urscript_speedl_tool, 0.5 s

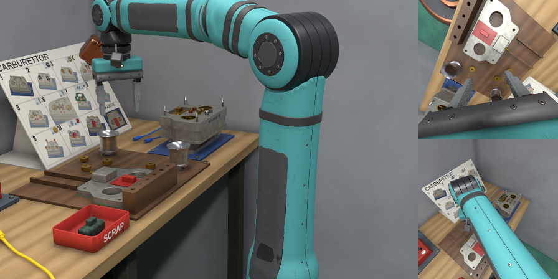R -215 370 1435, 1 100 0, -93 1 -37, 72. Camera 539, 0 30 95, 100 0 0

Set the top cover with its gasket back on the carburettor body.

speedl(in_tool([0.060, 0.087, 0.169, 0.00, 0.00, -1.17]), a=5)
rq_move(89)
